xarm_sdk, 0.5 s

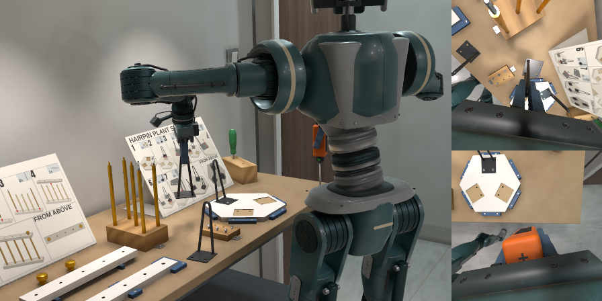R 384 -170 215, 24 20 -95, 65 -76 1, 42. L 402 319 232, 15 -4 -99, 95 -26 15, 8. Base. Camera -1093 924 647, 87 -43 -24, -46 -89 -4
right.set_servo_cartesian([384.4, -170.2, 214.9, 179.6, -18.2, 40.6])
right.set_gripper_position(323)
left.set_servo_cartesian([402.0, 318.6, 232.1, 171.2, -0.2, 74.6])
left.set_gripper_position(60)
base.move(0.0, 0.0, 0.0)

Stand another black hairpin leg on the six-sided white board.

right.set_servo_cartesian([384.3, -170.4, 215.7, 179.6, -18.2, 40.6])
right.set_gripper_position(247)
left.set_servo_cartesian([376.0, 186.8, 201.3, 171.8, 0.3, 57.7])
left.set_gripper_position(3)
